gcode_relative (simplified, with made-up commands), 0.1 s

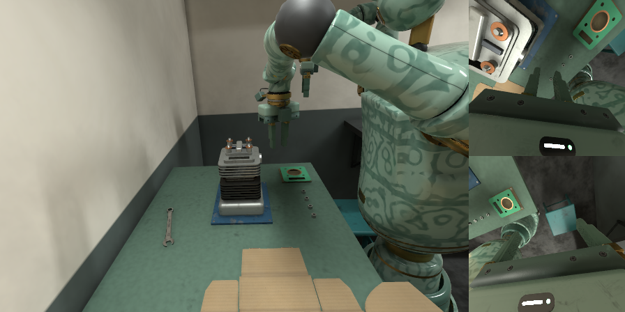R 301 -412 297, 0 0 -100, 0 -100 0, 110. L 399 -36 202, 0 0 -100, -86 -52 0, 27. Base. Camera 380 678 458, 20 -90 -38, -98 -19 -6

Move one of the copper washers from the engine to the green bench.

T2 G91 G1 X12.6 Y6.6 Z13.0 A0.1 B0.1 C-3.6 S30.1
